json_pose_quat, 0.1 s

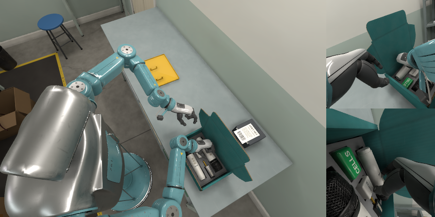R 601 -46 48, 33 -49 -81, 94 28 21, 19, tips 14 24 124, 15 69 125, 7 45 62. L 524 108 160, 23 -40 -89, -95 8 -29, 21, tips 15 -22 124, 15 -72 125, 7 -43 74. Base. Camera 350 -195 939, 7 47 -88, 98 -20 -3
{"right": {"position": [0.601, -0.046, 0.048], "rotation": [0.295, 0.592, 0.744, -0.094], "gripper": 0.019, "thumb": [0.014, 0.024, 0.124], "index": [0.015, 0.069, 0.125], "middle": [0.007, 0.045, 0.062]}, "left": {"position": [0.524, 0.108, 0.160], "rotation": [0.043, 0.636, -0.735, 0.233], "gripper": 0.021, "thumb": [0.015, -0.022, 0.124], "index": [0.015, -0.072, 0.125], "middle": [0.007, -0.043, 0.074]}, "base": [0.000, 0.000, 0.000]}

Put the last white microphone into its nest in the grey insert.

{"right": {"position": [0.601, -0.047, 0.047], "gripper": 0.004, "thumb": [0.016, 0.040, 0.120], "index": [0.018, 0.054, 0.121]}, "left": {"position": [0.524, 0.107, 0.160], "index": [0.014, -0.072, 0.125], "middle": [0.007, -0.043, 0.073]}}
